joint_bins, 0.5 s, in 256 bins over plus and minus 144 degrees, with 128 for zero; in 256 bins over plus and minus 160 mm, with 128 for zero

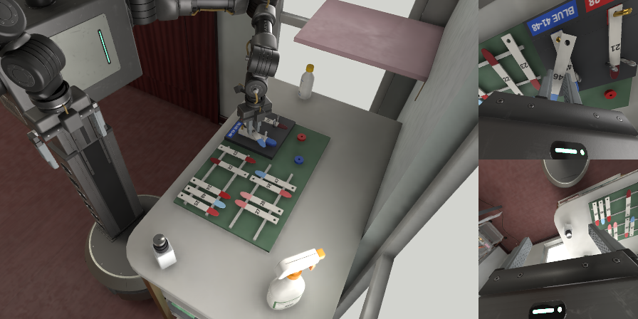R joints 133 28 -94 138 -70 37 -154, 340 -160 404, 0 0 -100, 0 100 0, 110. L joints 85 57 -108 114 -71 -11 122, 424 381 89, 0 0 -100, 40 91 0, 20. Torso joints 902. Base. Camera 908 -328 952, -39 51 -77, 78 63 2

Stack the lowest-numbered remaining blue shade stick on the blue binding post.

128 128 128 128 128 128 128 255 126 130 130 126 128 128 150 37 128 128 128 128
